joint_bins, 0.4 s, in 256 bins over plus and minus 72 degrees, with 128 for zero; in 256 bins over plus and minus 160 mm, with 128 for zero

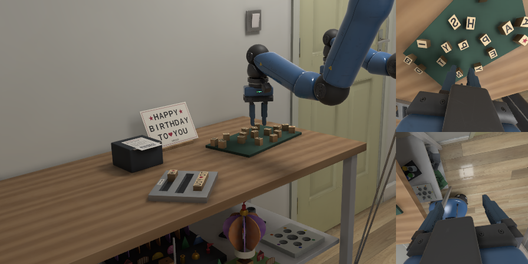R joints 9 21 89 0 -110 -9, 549 -291 98, 0 0 -100, 0 -100 0, 94. L joints -7 18 91 -1 -109 -34, 536 159 82, 0 1 -100, -65 -76 -1, 28. Torso joints 707. Base. Camera -536 1363 505, 73 -63 -27, -66 -75 -4

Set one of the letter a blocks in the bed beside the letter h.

128 128 128 128 128 128 255 107 139 110 128 135 154 77 128 128 128 128
